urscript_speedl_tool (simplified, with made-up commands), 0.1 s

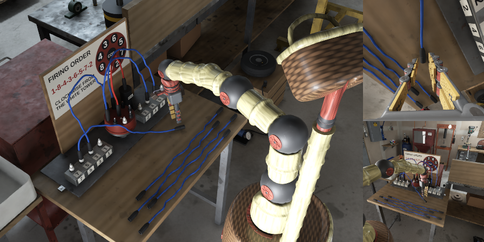R -25 1357 1403, 11 99 5, -36 -1 93, 25. Base. Camera 1440, 0 70 71, 100 0 0

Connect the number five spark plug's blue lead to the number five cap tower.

speedl(in_tool([0.005, -0.004, 0.043, 0.00, 0.00, 0.00]), a=5)
rq_move(206)
set_base([0.000, 0.000, 0.00])
